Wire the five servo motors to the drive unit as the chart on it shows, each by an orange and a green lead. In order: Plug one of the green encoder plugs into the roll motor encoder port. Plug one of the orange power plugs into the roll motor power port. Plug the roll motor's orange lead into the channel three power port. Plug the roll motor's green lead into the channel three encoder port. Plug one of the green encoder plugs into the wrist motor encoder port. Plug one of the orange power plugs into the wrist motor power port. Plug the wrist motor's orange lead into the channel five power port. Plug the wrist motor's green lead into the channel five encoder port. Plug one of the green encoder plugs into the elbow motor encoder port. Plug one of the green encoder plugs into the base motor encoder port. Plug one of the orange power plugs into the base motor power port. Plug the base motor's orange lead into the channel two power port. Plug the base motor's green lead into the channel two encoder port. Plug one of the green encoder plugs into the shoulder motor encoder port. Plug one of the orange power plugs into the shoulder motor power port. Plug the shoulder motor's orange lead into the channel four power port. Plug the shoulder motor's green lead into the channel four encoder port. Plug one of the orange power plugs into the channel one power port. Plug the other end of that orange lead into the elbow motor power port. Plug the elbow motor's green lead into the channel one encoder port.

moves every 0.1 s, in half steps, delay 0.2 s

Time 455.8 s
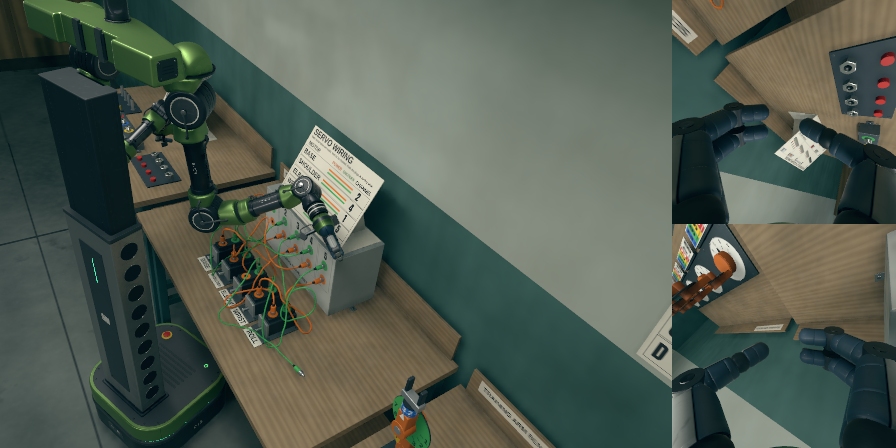C535 R529739546551578465492545589029t500476629i512523631m488523630e419737586 L354758739530574560407536503030t500524629i512477631m488477631e311736634

L522582480482446479500
L526594476478438476500
L528600474478432474500
L530602472476430476500
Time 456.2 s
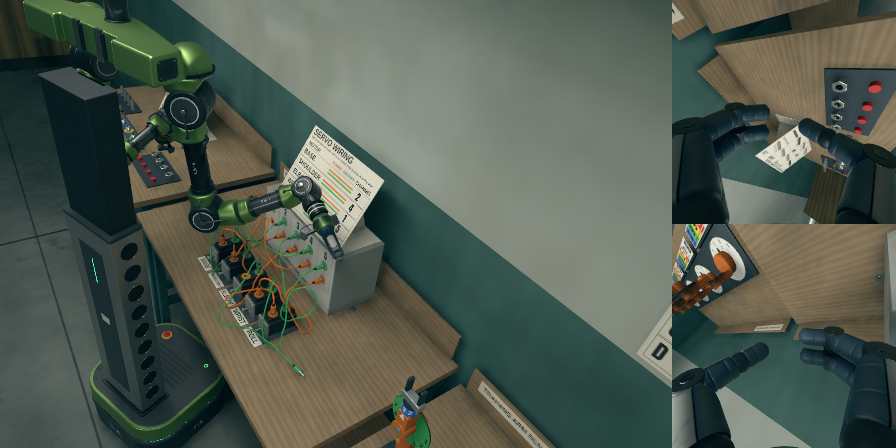C535 R529739546551578465492545589029t500476629i512523631m488523630e419737586 L357767737524576561412543481028t500523629i512478631m488478630e312736637

R498498498 L530600470476428478500
L532596470475428480500
L532590470473428482500
L532584470471428484500
